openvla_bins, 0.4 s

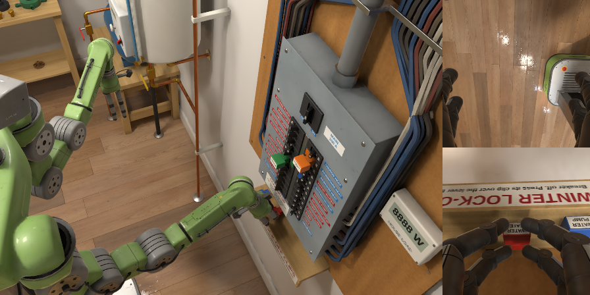R 168 229 1463, 43 38 82, -40 -73 55, 12, tips 18 -15 146, 18 13 146, -18 14 145, -18 -13 146. L -414 -173 1602, -3 62 79, 42 72 -55, 126, tips 18 74 147, 18 -74 147, -18 -74 147, -18 74 147. Base. Camera 2154, 3 -62 -79

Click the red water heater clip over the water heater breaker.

133 131 137 130 131 126 0 128 140 123 128 110 120 128 111 120 128 146 119 128 128 128 128 128 128 255 128 128 128 128 128 128 128 128 128 128 128 128 128 128 128
